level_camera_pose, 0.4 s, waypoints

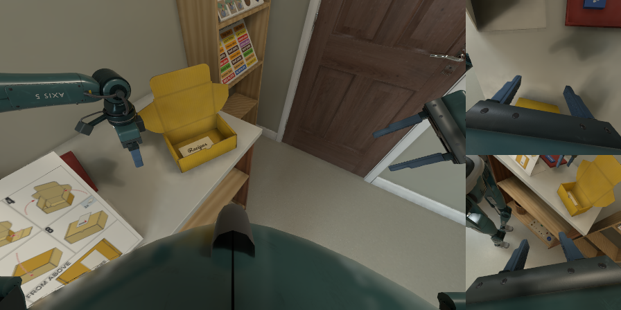R 306 281 249, -71 69 12, -25 -41 88, 60. L -296 433 371, -13 99 -8, -57 -1 82, 85. Base. Head 0 50. Camera 556, 0 77 64, 100 0 0
R577570312429569512475459588060 L426608343487599492443499582085 B500500500 E500500

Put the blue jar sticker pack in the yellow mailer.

L389608342488599490435500576082
